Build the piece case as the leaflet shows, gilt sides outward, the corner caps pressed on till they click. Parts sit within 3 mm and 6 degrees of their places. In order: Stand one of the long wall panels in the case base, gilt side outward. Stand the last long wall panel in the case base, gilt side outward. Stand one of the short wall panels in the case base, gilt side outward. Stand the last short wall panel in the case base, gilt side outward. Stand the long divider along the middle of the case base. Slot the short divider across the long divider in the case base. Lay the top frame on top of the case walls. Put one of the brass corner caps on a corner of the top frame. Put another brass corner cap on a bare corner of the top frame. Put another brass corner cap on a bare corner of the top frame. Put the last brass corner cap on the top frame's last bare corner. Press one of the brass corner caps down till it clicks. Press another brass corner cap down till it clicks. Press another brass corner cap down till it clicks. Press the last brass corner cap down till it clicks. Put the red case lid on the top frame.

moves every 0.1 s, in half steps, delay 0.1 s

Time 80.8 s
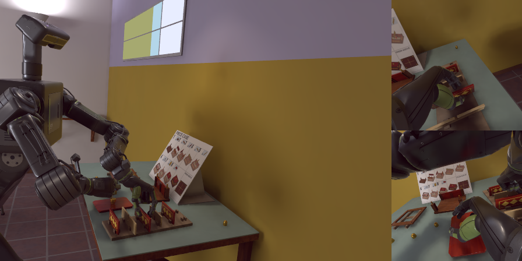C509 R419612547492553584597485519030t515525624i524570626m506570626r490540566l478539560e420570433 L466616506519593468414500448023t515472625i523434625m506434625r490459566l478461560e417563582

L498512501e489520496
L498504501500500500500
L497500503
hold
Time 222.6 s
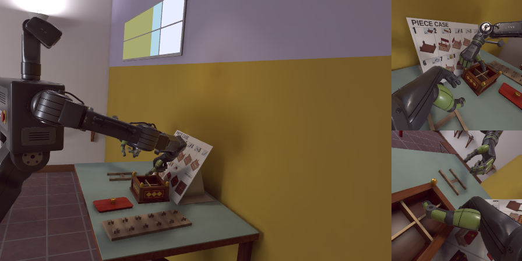C509 R465617608499600504431496572000t601528585i519535569m506536569r490540566l478539560e459551524 L423597634512570429401503487034t515478625i523429626m506429626r490460566l478461560e322562647

R504510492t504503493i501500503m499502507
R501492492t504503492i501502502m498503506
R488478489t504504491i501503499m498503503
R472466485t504508489i500503498m498501498
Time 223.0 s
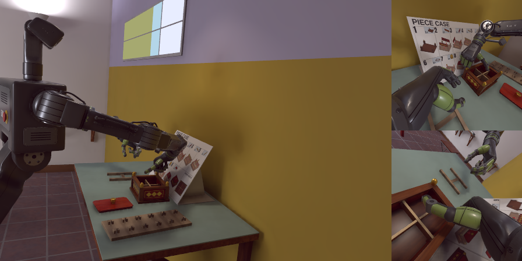C509 R465616607500600501431499572000t607532573i521536572m505538575r490540566l479539560e460550523 L424597635511570429401503487034t515478625i523429626m506429626r490460566l478461560e322562647

R450470474t501508493i499501498m500499496
R428482464i499499499m501498496
R417494460t499503500
R415502461
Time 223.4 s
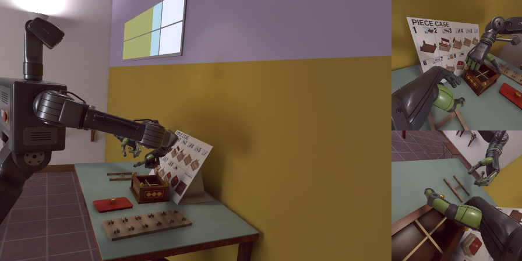C509 R453611602501600500431500572000t609541565i520537570m505537571r490540566l478539560e464546514 L424597634511570429401503487034t515478625i523429626m506429626r490460566l478461560e321562647

R430510470t499501500
R452516477
R473516486
R486512493t499501500
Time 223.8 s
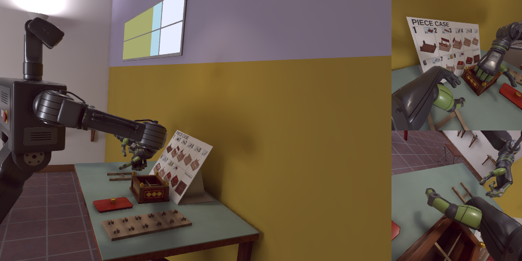C509 R440614596500600500431500572000t608542565i520537570m505537571r490540566l478539560e466546508 L424597634511570429401503487034t515478625i523429626m506429626r490460566l478461560e321562647

hold
R497500497
Rt499501500
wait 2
R499504498t499501500
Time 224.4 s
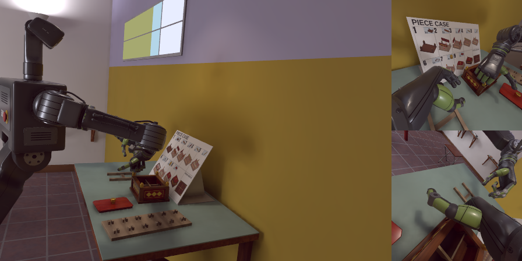C509 R439615595500600500431500572000t607543565i520537570m505537571r490540566l478539560e466547507 L424597634511570429401503487034t515478625i523429626m506429626r490460566l478461560e321562647

R499510498
R499512498
R499514496m500499500
R499518496t499501500i500500501m501499500
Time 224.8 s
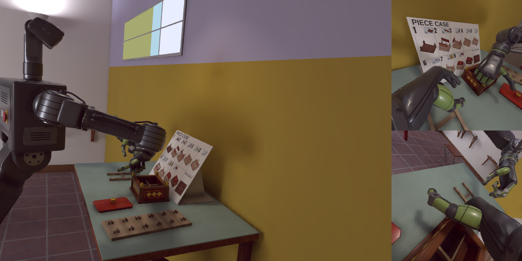C509 R439616596500600501431499572000t606544565i520536569m505537570r490540566l478539560e466548508 L424597634511570429401503487034t515478625i523429626m506429626r490460566l478461560e321562647

R501524494i501500502
R501530494i501500503m501500501
R502534493i501501505m500501502
R502536493i500502506m499502503
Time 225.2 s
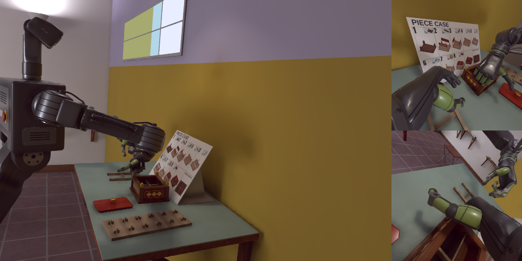C509 R439617596499600502431498572000t605545565i520535569m507535569r490540566l478539560e465548508 L423597634511570429401503487034t515478625i523429626m506429626r490460566l478461560e321562647

R502538493m498502504
Ri500503506m497503504
R499540493i500503505m498503504
R499542493m499502504
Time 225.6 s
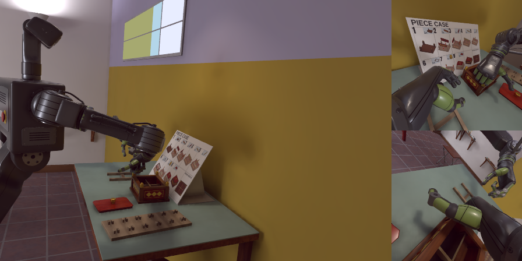C509 R439616596499600504431497572000t605545565i520536570m504537571r490540566l478539560e465549507 L424597634511570429401503487034t515478625i523429626m506429626r490460566l478461560e322562647

Ri500503504m500501503
Ri501502503m502499502
Rm503499501
Ri502501503m503498501
Ri502500504m502499500
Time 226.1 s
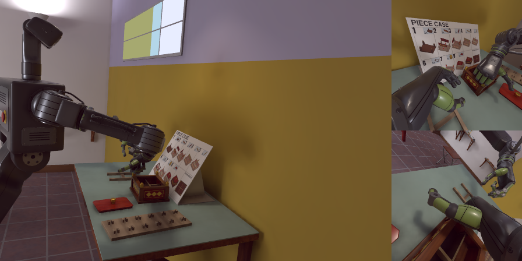C509 R439617596498600504431496572000t605545565i520537569m506536571r490540566l478539560e465549507 L423597634511570429401503487034t515478625i523429626m506429626r490460566l478461560e322562647

R501540494i501500505m500499499
R502534493i500500506m498501499
R502524493i499502507m497502499
R502508493i498503506m497503500
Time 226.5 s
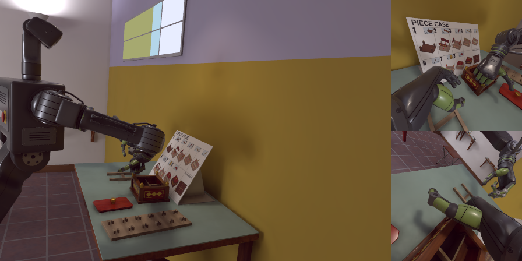C509 R439617596499600503431497572000t605545565i521535570m507536570r490540566l478539560e465549507 L423597634511570429401503487034t515478625i523429626m506429626r490460566l478461560e322562647

R501490492i498504505m497502500
R501476486i499504502m498500501
R508464475i500501497m500499501
R519470451i501498496m501498500
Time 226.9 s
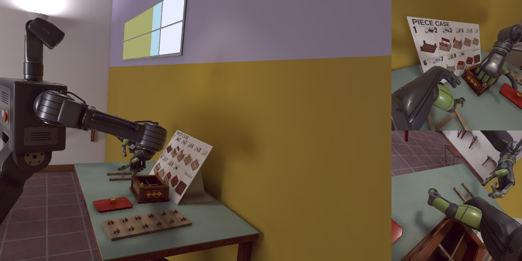C509 R440614594500600500431500572000t605545565i519539574m504538570r490540566l478539560e466547506 L424597635511570429401503487034t515478625i523429626m506429626r490460566l478461560e321562647

R529482429i501498497m502499500
R538492414i501498498
R541498406
R540502407
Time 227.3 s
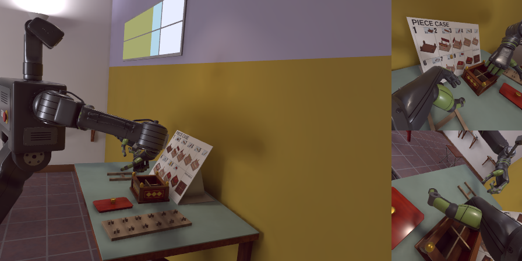C509 R446610581500600501431500572000t605545565i520537571m505537571r490540566l478539560e468544492 L424597634511570429401503487034t515478625i523429626m506429626r490460566l478461560e321562647

R537504417
R527510436
R518516453
R511516475
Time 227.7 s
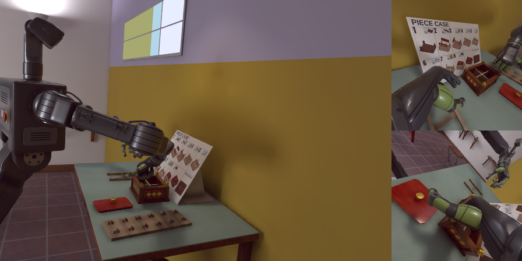C509 R454612562500600501431499572000t605545565i520536570m506537571r490540566l478539560e466543476 L424597634511570429401503487034t515478625i523429626m506429626r490460566l478461560e321562647

R505512488
R500506497
hold
R497498500
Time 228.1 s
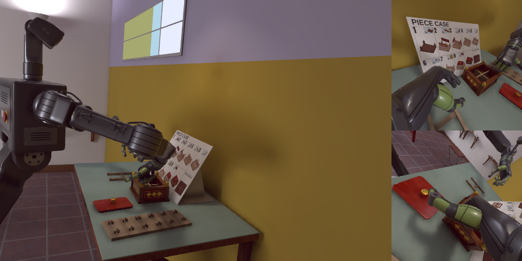C509 R455615560500600500431500572000t605545565i520536570m506537571r490540566l478539560e466544473 L424597634511570429401503487034t515478625i523429626m506429626r490460566l478461560e321562647

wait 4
R497498500
hold
hold
hold
R497502500
R496508501
R496510501
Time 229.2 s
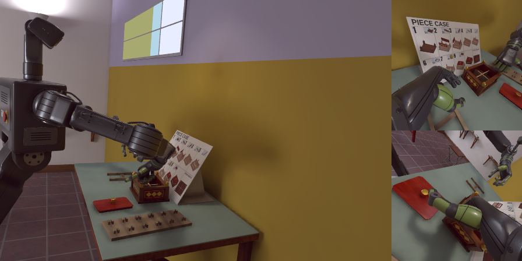C509 R455615560500600500431500572000t605545565i520536570m506537571r490540566l478539560e466544473 L424597634511570429401503487034t515478625i523429626m506429626r490460566l478461560e321562647

R497512500
R499514498
R499518496
R499524496i500501502
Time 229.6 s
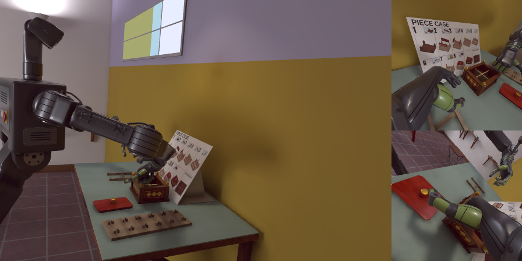C509 R455616560500600501431499572000t605545565i520536569m506536570r490540566l478539560e466545474 L424597634511570429401503487034t515478625i523429626m506429626r490460566l478461560e321562647

R499528496i500501503
R501532494i500502504
R501534494i501503506m499501503
R501536494i501502506m499501504
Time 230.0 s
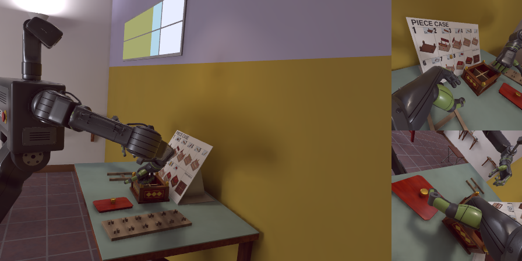C509 R454616561499600503431497572000t605545565i520536568m506536569r490540566l478539560e465545474 L424597634511570429401503487034t515478625i523429626m506429626r490460566l478461560e322562647

Ri501502507
Rm500501504
R499538496i501502507m500501504
hold
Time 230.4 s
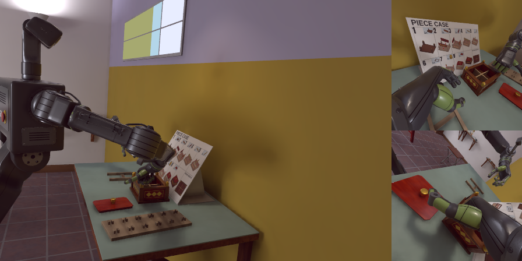C509 R455616560499600504431497572000t605545565i520535570m505536571r490540566l478539560e465545474 L423597634511570429401503487034t515478625i523429626m506429626r490460566l478461560e322562647

R499538496i500503505m500502503
Rm500502502
Ri500504504m500502501
Ri500504504m500502501
R499534496m500501501
R499526496i500502505m500500501
R499512496i501501506m500499501
R497494497m500498501
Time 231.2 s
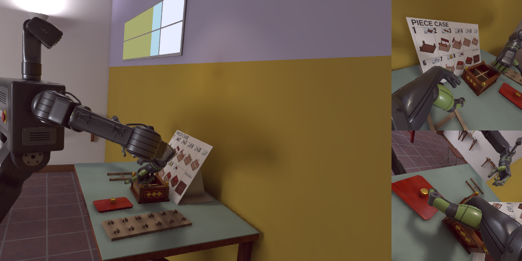C509 R455616560499600503431497572000t605545565i519537570m506537570r490540566l478539560e465545474 L424597634511570429401503487034t515478625i523429626m506429626r490460566l478461560e322562647

R503478500i501500505m500497501
R514464507i501498501m500498499
R532464513i500498497m500500499
R557476525i500499495m500501499
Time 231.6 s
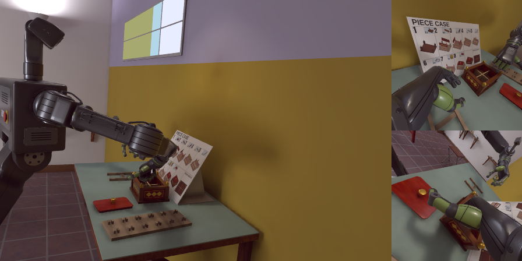C509 R456613561500600500431499572000t605545565i521537575m506535571r490540566l478539560e466543474 L424597635511570429401503487034t515478625i523429626m506429626r490460566l478461560e321562647

R577490533i499500496
R583500537m500501500
R575506534
R555512525
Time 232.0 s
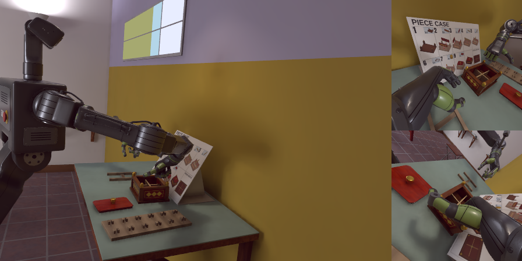C509 R474610569499600500431499572000t605545565i520536570m506536570r490540566l478539560e467544484 L424597634511570429401503487034t515478625i523429626m506429626r490460566l478461560e321562647

R533514514
R515514506
R504508502
hold
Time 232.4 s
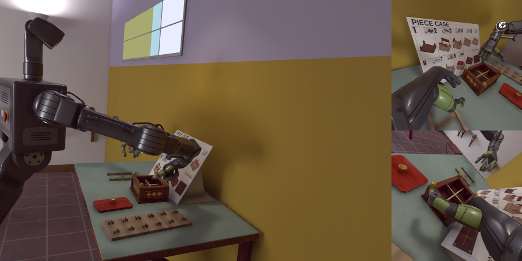C509 R481614572500600500431500572000t605545565i520536570m506536570r490540566l478539560e467546492 L424597634511570429401503487034t515478625i523429626m506429626r490460566l478461560e321562647

R499500498
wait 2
R499500498
R499506498
R499512498
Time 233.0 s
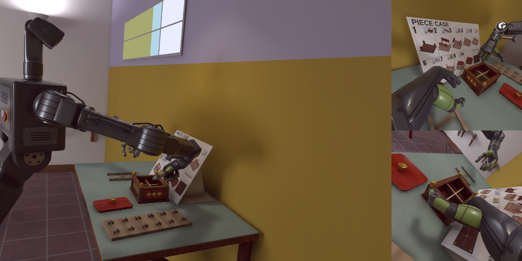C509 R481614572500600500431500572000t605545565i520536570m506536570r490540566l478539560e467547492 L424597634511570429401503487034t515478625i523429626m506429626r490460566l478461560e321562647

R499512498
R499510498
R497514497
R497520497i500501501
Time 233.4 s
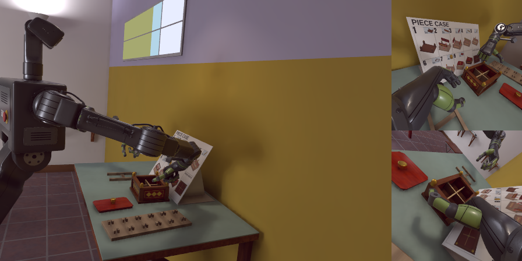C509 R481616572500600501431499572000t605545565i520536570m506536570r490540566l478539560e467548493 L424597634511570429401503487034t515478625i523429626m506429626r490460566l478461560e321562647

R499526496
R499530496i501502502m499501502
R501534494i501502504m499502503
R499536496i501502505m499502504
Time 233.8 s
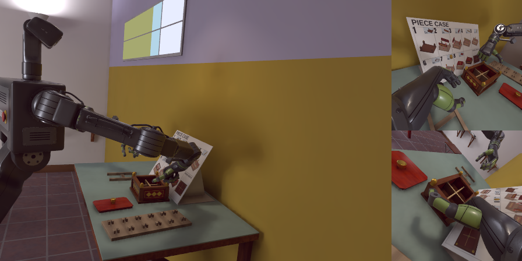C509 R481617572499600502431498572000t605545565i520536568m505536569r490540566l478539560e467549493 L423597634511570429401503487034t515478625i523429626m506429626r490460566l478461560e322562647

R498538494i501502507m500502504
R498540494m500501504
R496542495i500501506
Rm500500503
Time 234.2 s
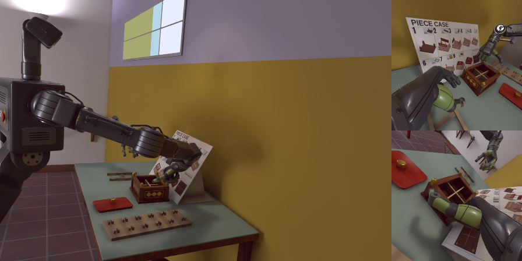C509 R482616572499600504431497572000t605545565i520536571m505537571r490540566l478539560e467549493 L423597634511570429401503487034t515478625i523429626m506429626r490460566l478461560e322562647

Ri500501504m500499502
Ri500501502m501499500
Ri500501501m501500499
Ri500502501m500501499
R499538496i500503502m499502500
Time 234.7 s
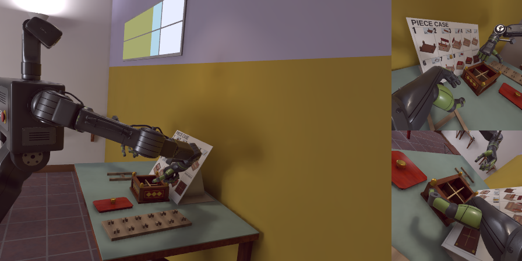C509 R481617572499600504431496572000t605545565i520535570m506535571r490540566l478539560e467549494 L423597634512570429401503487034t515478625i523429626m506429626r490460566l478461560e322562647

R501530494i500504503
R499514493i500503505m498502503
R498494494i501502506m499502504
R496470495i501501506m499500504
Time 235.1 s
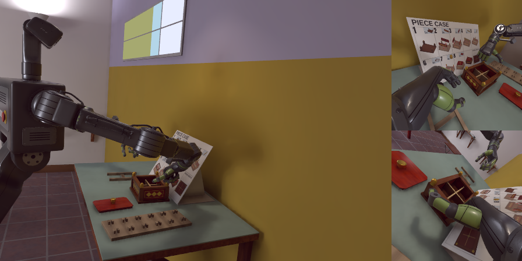C509 R482616572499600502431498572000t605545565i519538569m505537570r490540566l478539560e467549493 L424597634511570429401503487034t515478625i523429626m506429626r490460566l478461560e322562647

R494448499i501499504m501498502
R495444497i500498498m501498499
R496460495i500498496m501499497
R499478498
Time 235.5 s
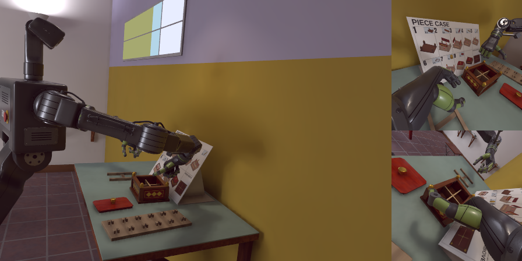C509 R481608572500600500431500572000t605545565i521537574m505536573r490540566l478539560e468544491 L424597635511570429401503487034t515478625i523429626m506429626r490460566l478461560e321562647

Ri500500498
hold
hold
hold
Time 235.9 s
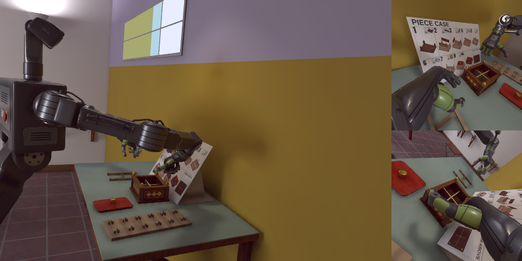C509 R481606572500600500431500572000t605545565i520537571m506536571r490540566l478539560e468543491 L424597634511570429401503487034t515478625i523429626m506429626r490460566l478461560e321562647

R497494497
R499490498
R497490500
R497490500
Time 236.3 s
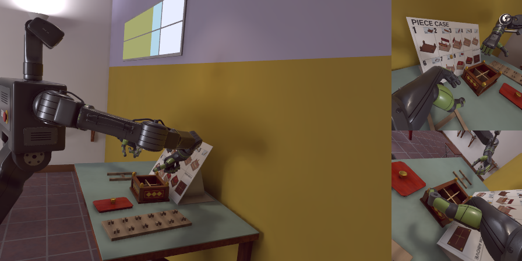C509 R481605572500600500431500572000t605545565i520537570m506536571r490540566l478539560e468543490 L424597634511570429401503487034t515478625i523429626m506429626r490460566l478461560e321562647

R499490498
R499490498
hold
hold
